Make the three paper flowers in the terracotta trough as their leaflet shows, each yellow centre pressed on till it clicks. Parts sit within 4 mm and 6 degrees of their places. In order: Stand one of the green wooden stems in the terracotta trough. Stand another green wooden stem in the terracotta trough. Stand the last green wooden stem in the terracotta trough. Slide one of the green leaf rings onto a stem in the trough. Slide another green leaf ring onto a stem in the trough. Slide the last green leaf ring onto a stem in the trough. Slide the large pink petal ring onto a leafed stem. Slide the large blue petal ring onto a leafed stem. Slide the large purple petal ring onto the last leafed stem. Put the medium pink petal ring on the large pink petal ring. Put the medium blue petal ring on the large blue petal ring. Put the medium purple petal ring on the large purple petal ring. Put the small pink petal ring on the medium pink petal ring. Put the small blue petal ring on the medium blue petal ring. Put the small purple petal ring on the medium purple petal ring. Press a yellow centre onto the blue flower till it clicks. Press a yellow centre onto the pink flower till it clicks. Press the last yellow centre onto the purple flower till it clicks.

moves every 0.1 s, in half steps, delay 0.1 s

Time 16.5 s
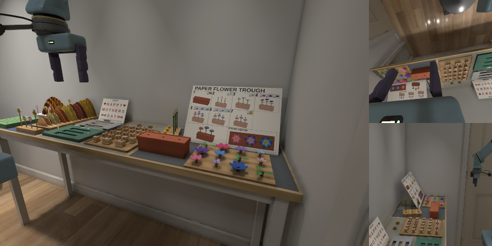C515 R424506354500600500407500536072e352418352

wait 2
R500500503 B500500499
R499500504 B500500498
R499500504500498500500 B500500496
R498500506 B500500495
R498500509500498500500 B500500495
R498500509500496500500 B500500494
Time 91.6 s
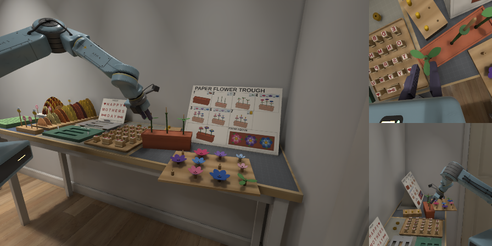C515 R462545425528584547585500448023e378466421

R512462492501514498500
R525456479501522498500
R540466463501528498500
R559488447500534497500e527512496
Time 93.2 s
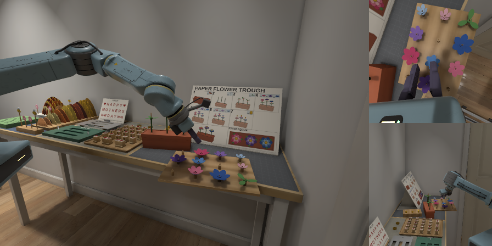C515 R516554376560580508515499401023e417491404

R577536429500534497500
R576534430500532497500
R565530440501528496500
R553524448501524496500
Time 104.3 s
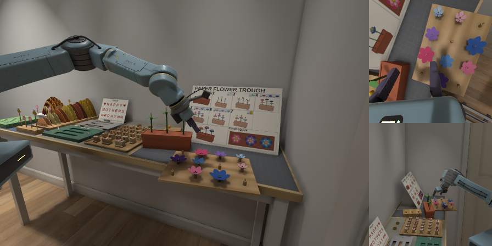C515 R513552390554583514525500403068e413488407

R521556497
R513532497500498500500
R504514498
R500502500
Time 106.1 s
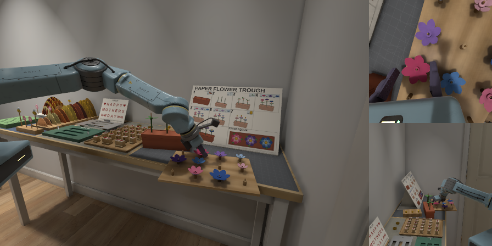C515 R520570391553584515528500404068e420500404

hold
hold
R500500500500500500491
hold
hold
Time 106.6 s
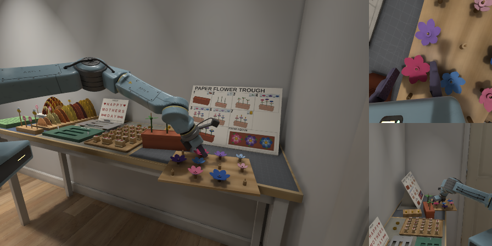C515 R520570391553584515528500404063e419500404

hold
hold
hold
R500488500
R499474502500498500500
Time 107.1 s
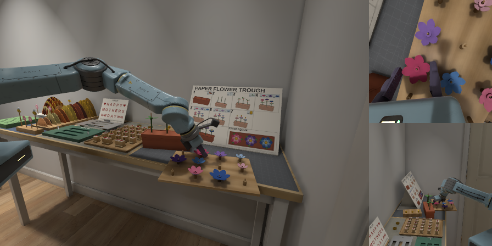C515 R520570391553584515528500404060e419500404

R485458506500494500500
R467446509500488500500
R445432514500482500500e459434521
R431426518499478502500e446426525
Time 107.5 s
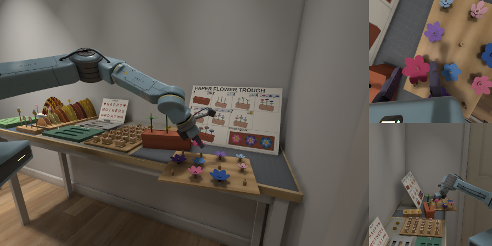C515 R513558393551583520536501407060e414489406

R423424522497476500500e441422521
R420424522500476500500e436418515
R417424522500476500500e436422509
R418430524499476502500
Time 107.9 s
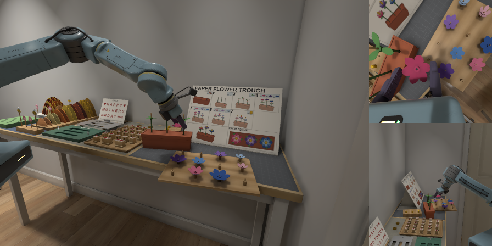C515 R495542398547583529552500415059e400471410

R412442534499474502500
R406456545499474502500
R406478552499474502500
R409496557499476502500e428474521
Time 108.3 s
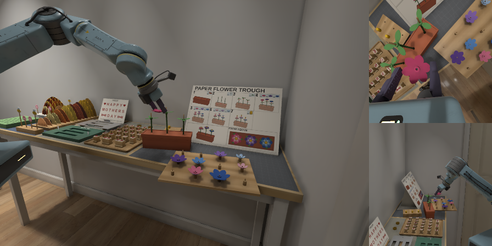C515 R475532407540584537568500426060e384458412

R423508553500480500500
R440512544500484500500
R466510526500490500500
R484504513
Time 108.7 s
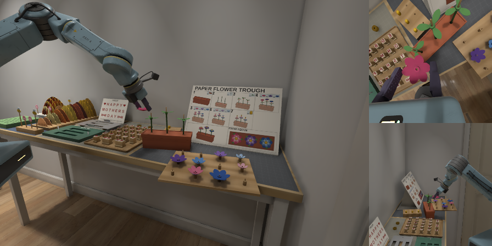C515 R462534416536584542576500435060e374456415

R495500506
R499500502
hold
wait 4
R514504514500498500500
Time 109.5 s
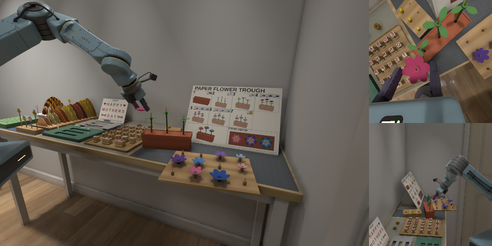C515 R462534417536584542576500435060e373456416

R528508529
R533512535
R527510533
R519506521
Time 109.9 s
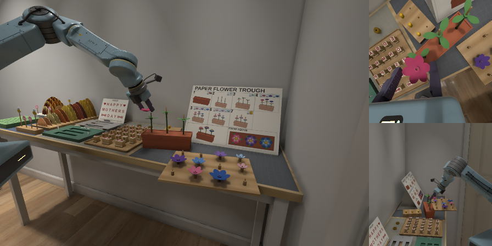C515 R467536422535584542577500436060e378460417

R511504509
R505506504
R502510501
R500516500e504512508
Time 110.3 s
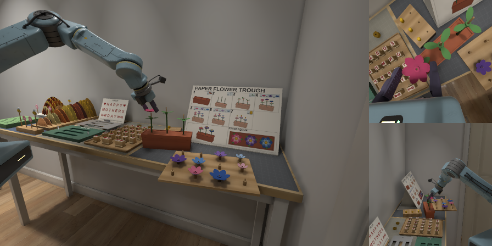C515 R470537425535584542577500436060e379462418

R498520499e505514509
R500522500e505514507
R500520500e506512505
hold
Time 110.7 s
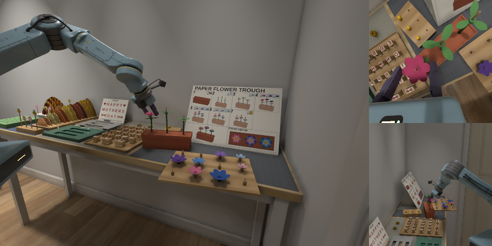C515 R470541424535584542577500436060e380465419

R500504500
hold
hold
hold
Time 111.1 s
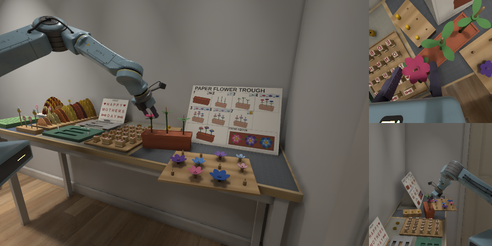C515 R470542424535584542577500436060e380465420

R500500500500500500507
hold
hold
hold
R500490500
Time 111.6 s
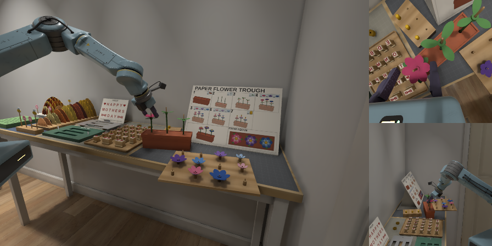C515 R470542424535584542577500436067e380465419

R503476497499502502500
R504466480499508502500
R504464454499514502500
R512476429499516502500
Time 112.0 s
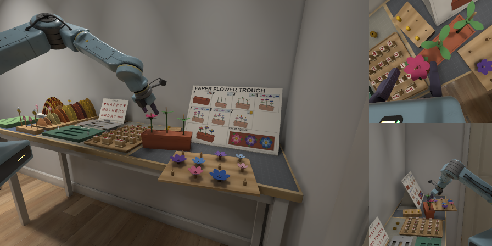C515 R470537421536584540574500433067e379461417

R533502413497518503500e537502481
R551524407499518504500e561522480
R563532414499516504500
R569534419499516502500
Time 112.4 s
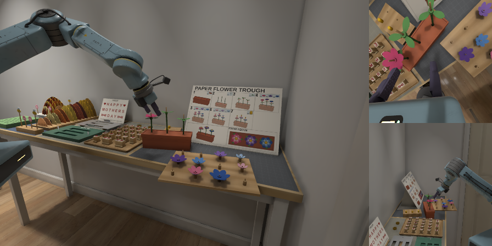C515 R478538403539585534565501424067e391464412

R572536422499516502500
R572538425499516502500
R574536423497516503500e576548464
R571536426497516503500e570548462
